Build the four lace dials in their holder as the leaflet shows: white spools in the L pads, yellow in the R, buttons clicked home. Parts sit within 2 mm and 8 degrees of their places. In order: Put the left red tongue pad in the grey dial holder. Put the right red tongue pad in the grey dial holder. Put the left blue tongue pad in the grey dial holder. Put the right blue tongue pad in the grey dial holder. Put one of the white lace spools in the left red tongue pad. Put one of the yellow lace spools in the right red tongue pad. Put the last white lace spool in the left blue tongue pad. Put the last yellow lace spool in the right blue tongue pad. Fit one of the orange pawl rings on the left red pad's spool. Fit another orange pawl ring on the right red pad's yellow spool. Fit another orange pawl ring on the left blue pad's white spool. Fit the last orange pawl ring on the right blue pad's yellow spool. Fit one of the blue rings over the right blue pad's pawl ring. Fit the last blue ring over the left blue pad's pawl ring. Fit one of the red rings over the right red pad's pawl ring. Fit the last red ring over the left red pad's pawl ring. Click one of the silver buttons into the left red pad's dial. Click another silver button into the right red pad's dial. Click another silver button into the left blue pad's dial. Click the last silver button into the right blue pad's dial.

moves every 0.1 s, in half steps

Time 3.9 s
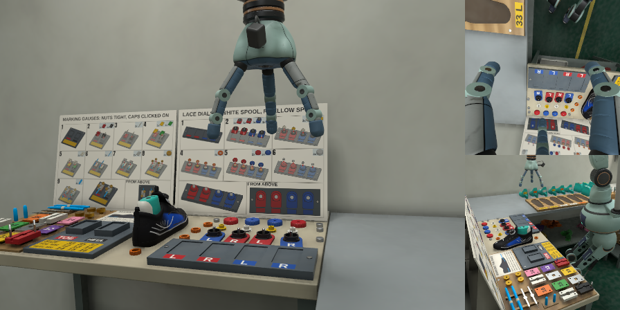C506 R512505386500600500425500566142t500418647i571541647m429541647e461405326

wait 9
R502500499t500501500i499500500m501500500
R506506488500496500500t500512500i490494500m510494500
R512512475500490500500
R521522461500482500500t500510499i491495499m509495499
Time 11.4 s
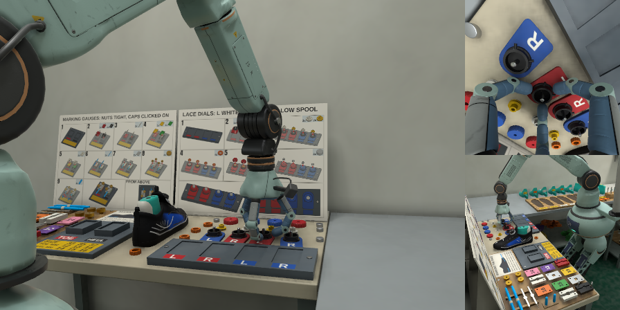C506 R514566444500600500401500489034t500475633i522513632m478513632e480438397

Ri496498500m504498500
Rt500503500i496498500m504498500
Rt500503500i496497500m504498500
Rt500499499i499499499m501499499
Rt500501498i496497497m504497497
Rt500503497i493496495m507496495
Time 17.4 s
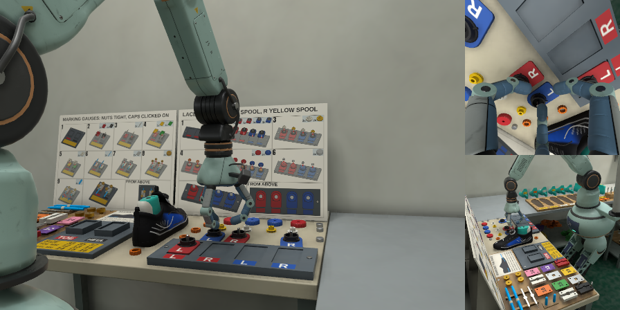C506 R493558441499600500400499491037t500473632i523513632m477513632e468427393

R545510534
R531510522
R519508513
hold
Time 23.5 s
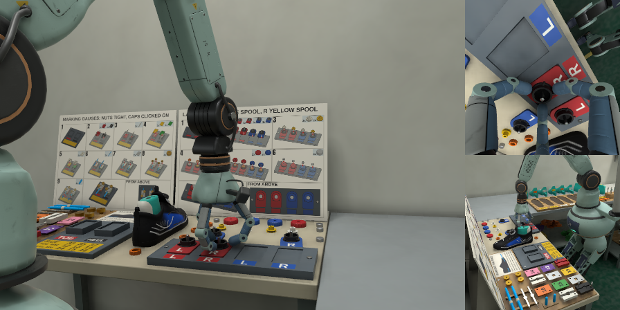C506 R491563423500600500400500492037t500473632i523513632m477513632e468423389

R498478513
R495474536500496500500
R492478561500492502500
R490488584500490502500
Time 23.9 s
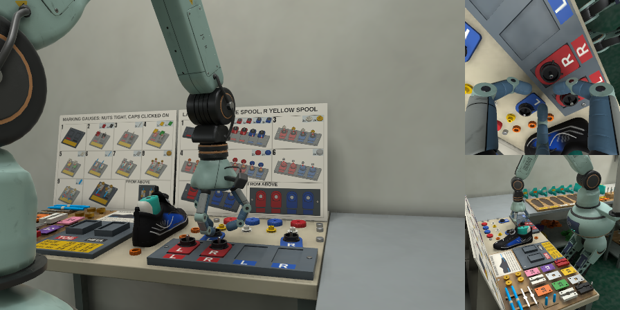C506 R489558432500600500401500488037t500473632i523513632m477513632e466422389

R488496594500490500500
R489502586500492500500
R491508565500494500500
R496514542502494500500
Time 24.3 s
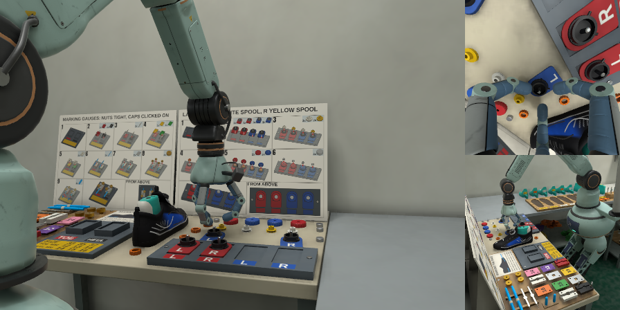C506 R487559449500600499402500482037t500473632i523513632m477513632e465429397

R498516523
hold
hold
hold
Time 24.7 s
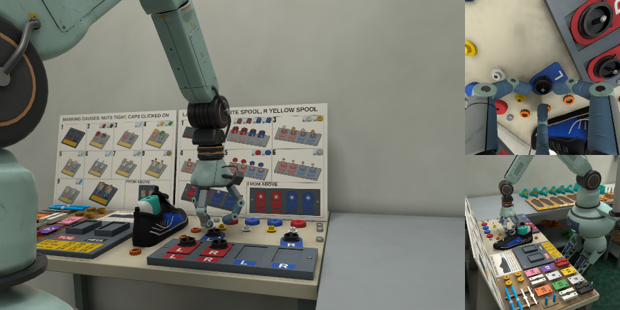C506 R487560451500600500402500481037t500473632i523513632m477513632e465431399

hold
R500508500
R500516498
R500520498
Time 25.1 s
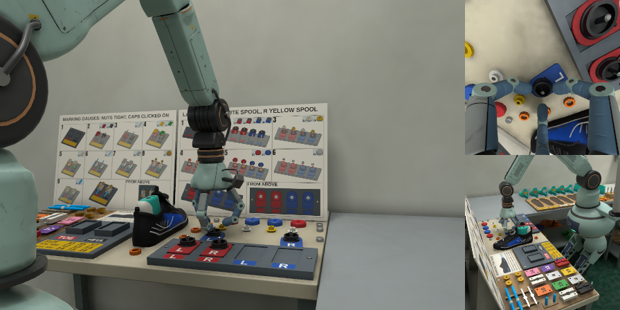C506 R487562451500600500402500481037t500473632i523513632m477513632e465432399

R500522500
R500520500
R500514500
hold
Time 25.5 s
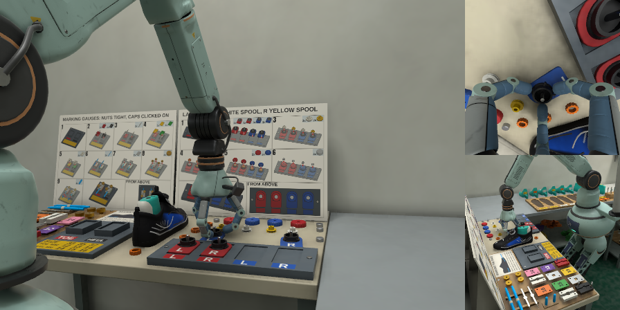C506 R487566451500600500402500481037t500473632i523513632m477513632e466434401

hold
hold
Rt500506500i496498500m504498500
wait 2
Rt500503500i496498500m504498500
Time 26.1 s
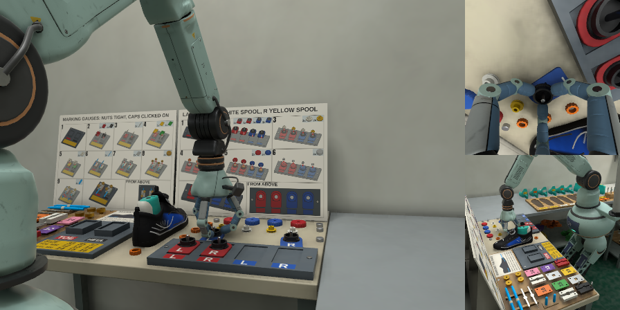C506 R487566451500600500402500481029t500479632i520511632m480512632e466435401

Rt500498500i500500501m499500500
Rt500499499i497499498m503498498
Rt500502498i495497497m505497497
Rt500504497i493496495m507496496
R500496500t500504498i493496496
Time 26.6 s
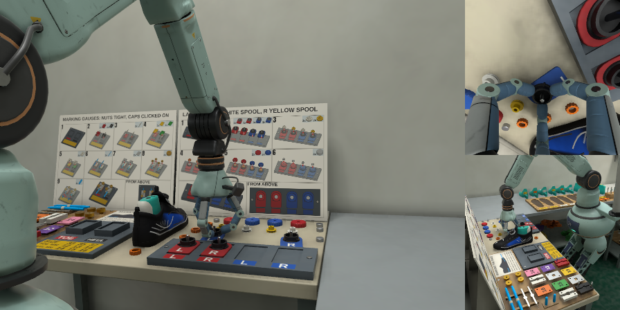C506 R487566451500600500402500481027t500478631i519510632m481510631e466435401

R500486500
R503472493t500504499i494497498
R509456484
R523452463500502500500m506497497
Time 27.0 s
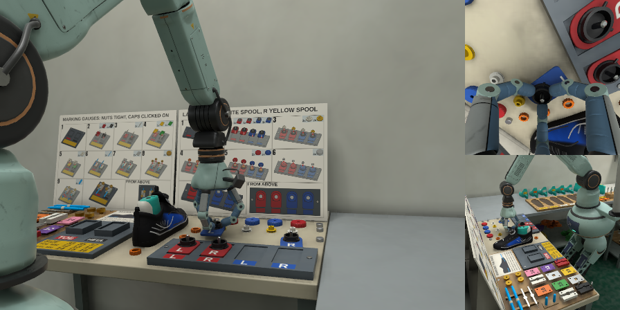C506 R488560449500600500402500481026t500479632i518510632m482510631e465430398

R540460435500504500500t500504498i494497497
R550472415498504500500
R555482409498504500500
R554494412
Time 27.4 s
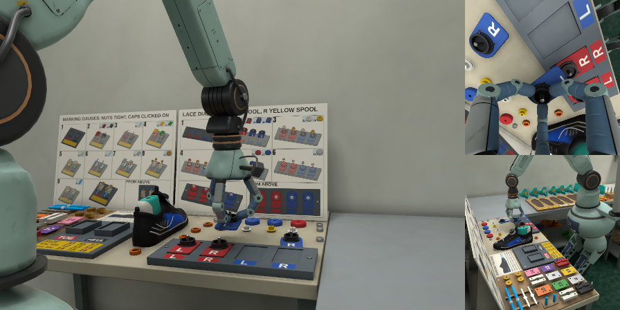C506 R498554432500600500401500484026t500479632i518510632m482510631e469422387

R549504419498502500500
R539516437
R525526460500502498500
R512530479500502498500
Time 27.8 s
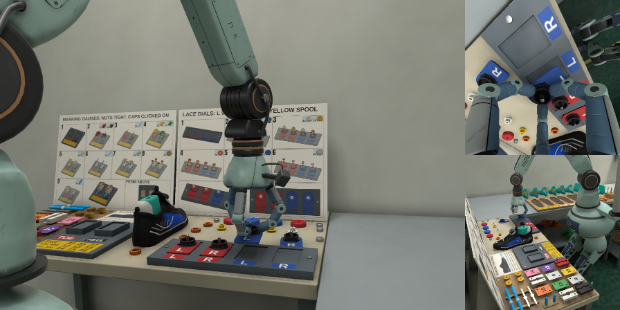C506 R507557418500600500401500486026t500479632i518510632m482510631e474421383

R505524493
R500514500
hold
R500502500
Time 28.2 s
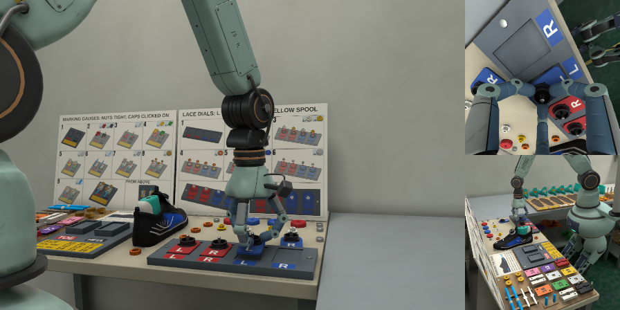C506 R507560418500600500401500486026t500479632i518510632m482510631e476423384

hold
hold
R500502500500504500500
R500504500498512500500
R500506500498512500500
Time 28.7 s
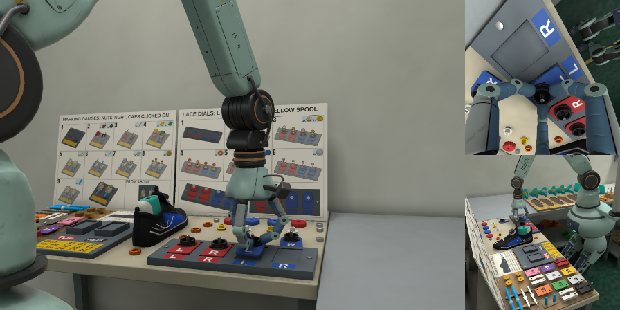C506 R507561417500600499400500492026t500479632i518510632m482510631e476424385

R500508500
R500510500
R500510500
R500508500
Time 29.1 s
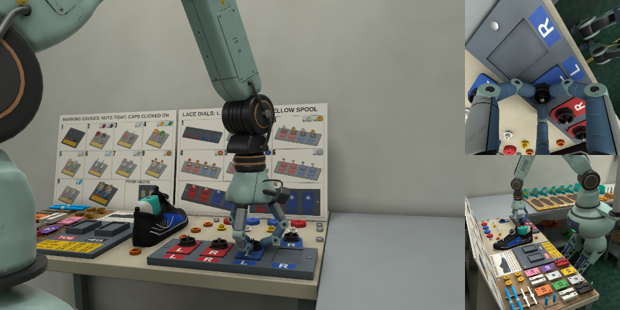C506 R507563418500600499400500493026t500479632i518510632m482510631e477425386

R500506500
Rm505496498
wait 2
Rt500503499i496499499m503498499
Rt500501500i499500500m501500500
Rt500498500i501501500m499501500
Rt500496500i503502500m497502500
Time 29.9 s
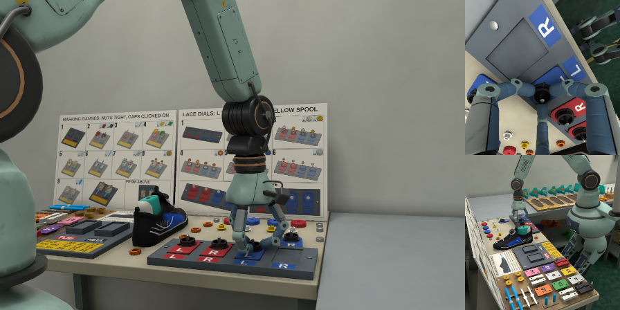C506 R507563418500600499400500493027t500478632i518510632m481511632e477425386

Rt500496500i504502500m496502500
hold
hold
Rt500499500i502501500
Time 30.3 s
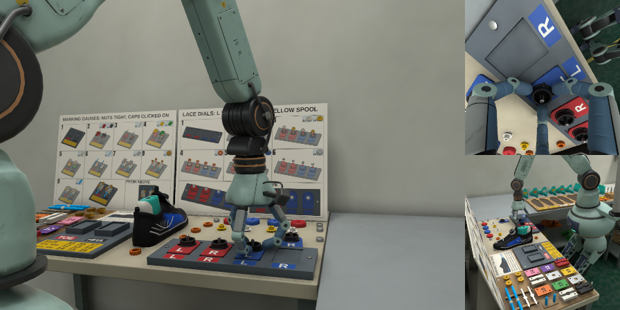C506 R507563417500600499400500493035t500474632i522512632m477513632e477425386

R500496500m499501501
R502488500t500499501i501501501
R505478503500506500500
R513470512500520500500
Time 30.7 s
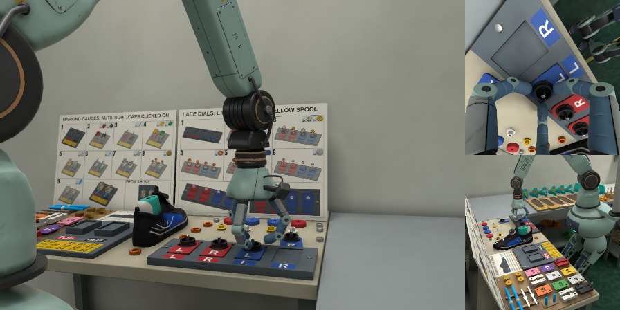C506 R508560418500600499400500497038t500473633i524513633m477513633e476424385

R525470526500534500500
R543480542500546500500
R556492554500552500500
R561500559502554500500
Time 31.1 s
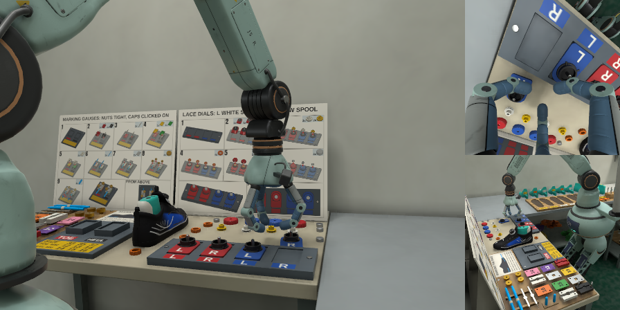C506 R518556428500600499405500532038t500473633i524513633m477513633e478426386

R558506554502550500500
R550510545502544500500
R538512535502536500500
R523516522500526500500
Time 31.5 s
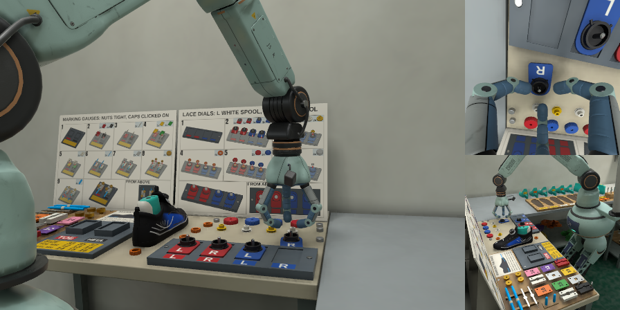C506 R528559437499600500420500559038t500473633i524513633m477513633e484435391

R513514512500516500500
hold
R500502500
hold
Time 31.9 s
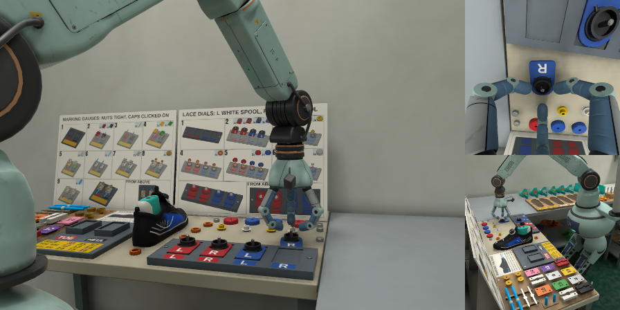C506 R529560438499600500422500563038t500473633i524513633m477513633e486437392

hold
R500508500
R502516500
R502520502
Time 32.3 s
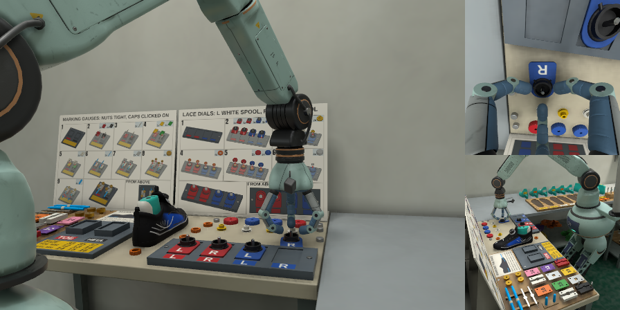C506 R529563438499600500422500563038t500473633i524513633m477513633e486438393

R500522500
R500520500
R500514500
hold
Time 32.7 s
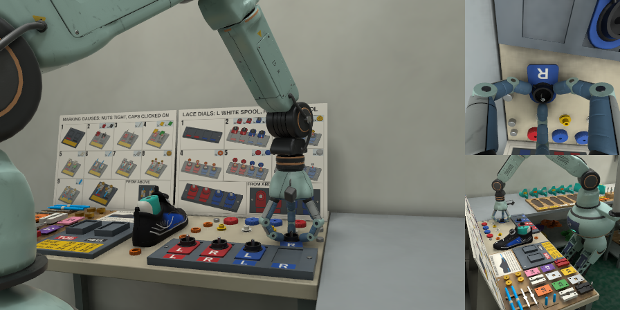C506 R529566438499600500422500563038t500473633i524513633m477513633e487441394

R500502500
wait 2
Rt500506500i495497500m504498500
hold
Ri495497500m504497500
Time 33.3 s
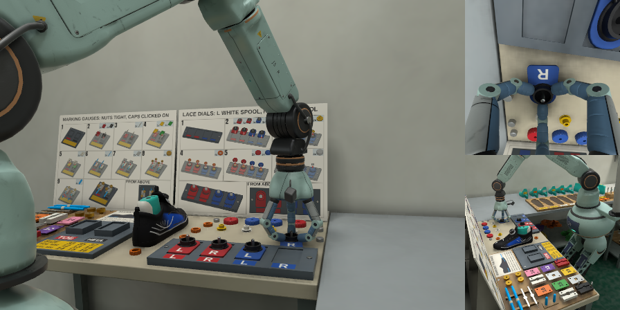C506 R529566438500600500422500563030t500478633i520511633m480512633e487441394

Rt500503500i495497500m504497500
Rt500499499i498499499m502499499
Rt500501498i495497497m504498497
Rt500503497i492496495m507496495
Rt500505497i492496495m508496495
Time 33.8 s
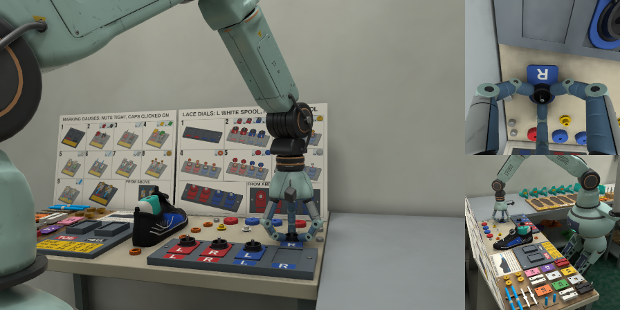C506 R529566438499600500422500563029t500477632i519510633m480511632e487441394

R500496500t500504498i494497496m506497497
R500488500t500502499i496498498m504499499
R498478492500502498500
R496466480500506498500m504498498
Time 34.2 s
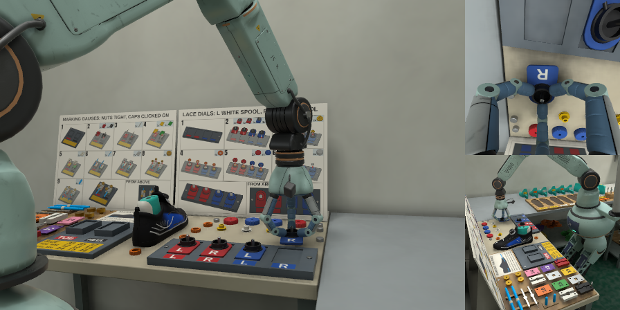C506 R529563437500600500423500564027t500478632i518510632m481511632e486439393

R489464457500508500500
R484472432500510500500
R482482418500512500500
R484492420500512500500
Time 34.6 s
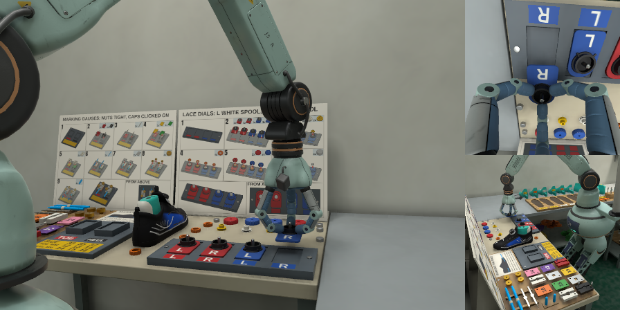C506 R526558424501600500428500569027t500478632i518510632m481511632e483429385

R487500433500510502500t500503498i496497497m505497497
R490506451498508502500
R494510471498504500500
R498514488
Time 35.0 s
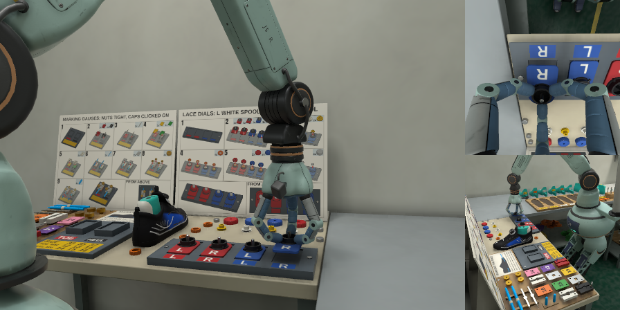C506 R524559413500600500432500573027t500478632i518509632m481510632e483425381

R498514498
hold
hold
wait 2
R500504500500498500500
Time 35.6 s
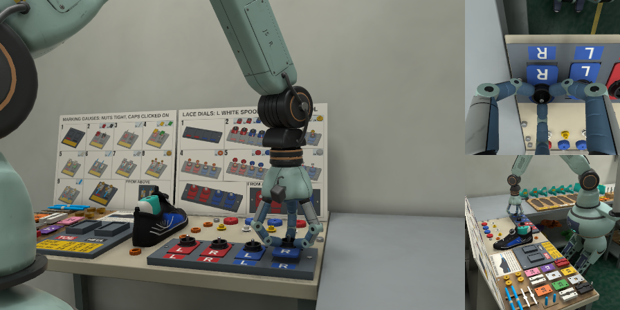C506 R523560413500600500432500573027t500478632i518509632m481510632e484426382

R500506498500496500500
R500508498500496500500
R500510500
R500510500
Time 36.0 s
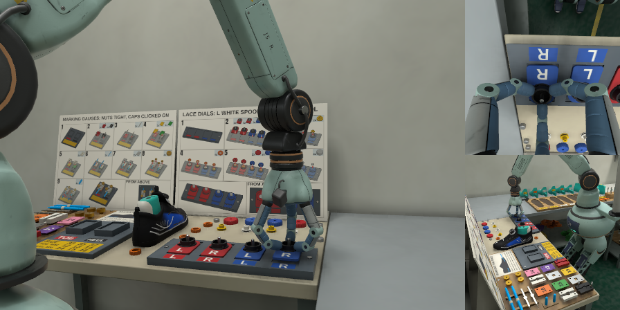C506 R523562413500600500430500572027t500478632i518509632m481510632e485427382

R500508500m504496497
R500506500
hold
Rt500503500i495496497m505496497
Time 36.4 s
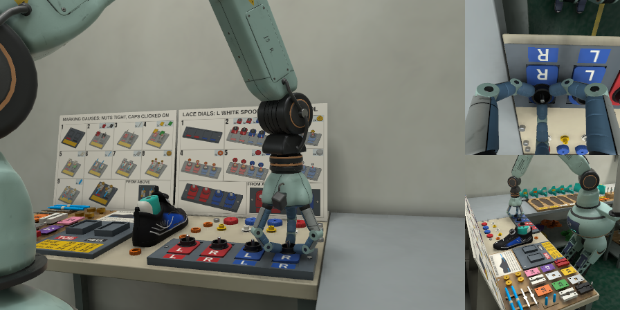C506 R523563413500600500430500572026t500478631i518509632m481510631e485428383

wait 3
R500502500
hold
hold
R500504500
hold
